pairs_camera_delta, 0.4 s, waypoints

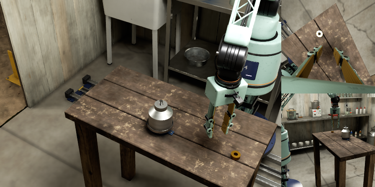R 297 138 1420, -1 76 65, -95 20 -24, 54. Camera 1124, 0 -77 -64

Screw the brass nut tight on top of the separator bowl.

position x=+76 y=+68 z=+1 rotation rx=-1.0 ry=-18.3 rz=-16.2
